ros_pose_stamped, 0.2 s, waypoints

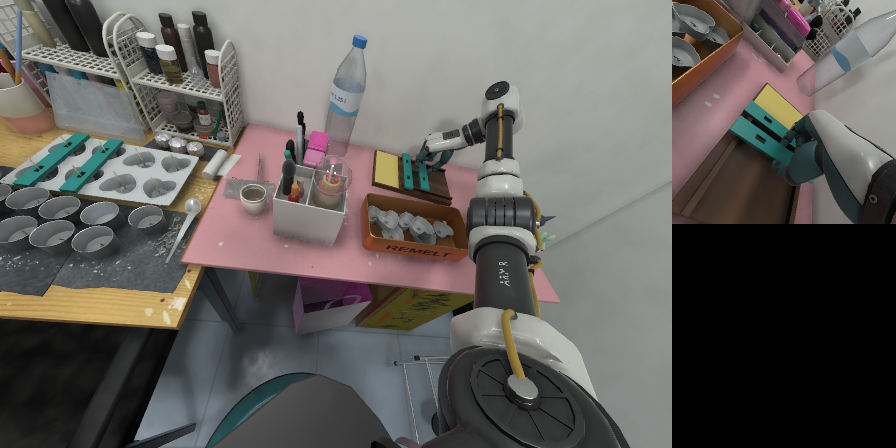R 468 -678 48, 7 -6 -100, 71 70 0, 11, tips 15 28 124, 15 64 125, 7 44 65, -10 41 58, -21 40 52. Base. Head -38 36. Camera 229 -60 429, 39 -49 -78, -57 -79 21
pose: {position: {x: 0.4679, y: -0.6777, z: 0.0477}, orientation: {x: 0.385, y: 0.922, z: -0.015, w: 0.042}}
gripper: {position: 0.0113}
thumb: {thumb_x: 0.0152, thumb_y: 0.0278, thumb_z: 0.1241}
index: {index_x: 0.0155, index_y: 0.0645, index_z: 0.1251}
middle: {middle_x: 0.0066, middle_y: 0.0436, middle_z: 0.0648}
ring: {ring_x: -0.0098, ring_y: 0.0409, ring_z: 0.0583}
little: {little_x: -0.0214, little_y: 0.0405, little_z: 0.0525}
base: {forward: 0.0000, left: 0.0000, turn_left: 0.000}
head: {pan: -0.661, tilt: 0.628}

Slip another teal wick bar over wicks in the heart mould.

pose: {position: {x: 0.4720, y: -0.6730, z: 0.0798}, orientation: {x: 0.389, y: 0.920, z: -0.008, w: 0.047}}
gripper: {position: 0.0000}
thumb: {thumb_x: 0.0160, thumb_y: 0.0343, thumb_z: 0.1225}
index: {index_x: 0.0164, index_y: 0.0575, index_z: 0.1230}
middle: {middle_x: 0.0066, middle_y: 0.0444, middle_z: 0.0644}
ring: {ring_x: -0.0106, ring_y: 0.0415, ring_z: 0.0577}
little: {little_x: -0.0210, little_y: 0.0402, little_z: 0.0525}
base: {forward: -0.0001, left: 0.0000, turn_left: 0.000}
